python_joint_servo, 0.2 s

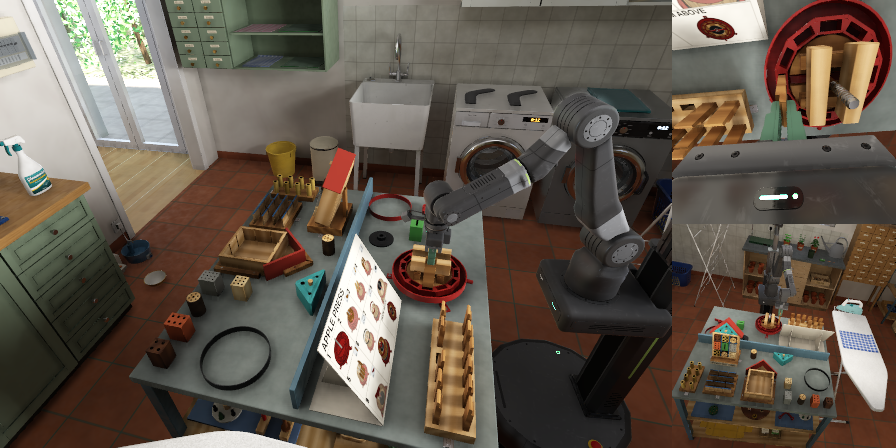R joints -12 36 83 0 61 20, 566 43 181, 0 0 -100, -14 -99 0, 7. Torso joints 467. Base. Camera 720 960 979, 12 -80 -59, -99 -12 -4
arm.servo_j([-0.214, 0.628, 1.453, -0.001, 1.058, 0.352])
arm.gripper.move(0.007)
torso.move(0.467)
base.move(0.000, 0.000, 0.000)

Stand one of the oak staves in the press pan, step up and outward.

arm.servo_j([-0.215, 0.630, 1.454, -0.001, 1.055, 0.353])
arm.gripper.move(0.000)
